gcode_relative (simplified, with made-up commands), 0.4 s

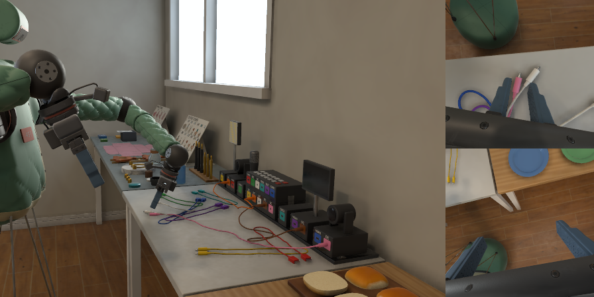R 395 -525 352, 41 8 -91, 20 -98 0, 110. L 524 255 48, -41 5 -91, 13 99 0, 27. Base. Camera 498 -1392 549, 17 97 -17, 99 -17 2

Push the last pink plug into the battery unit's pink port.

T1 G91 G1 X-0.4 Y0.2 Z0.2
T2 G91 G1 X-5.0 Y0.1 Z-1.5 A-0.2 B0.3 C0.0 S24.0
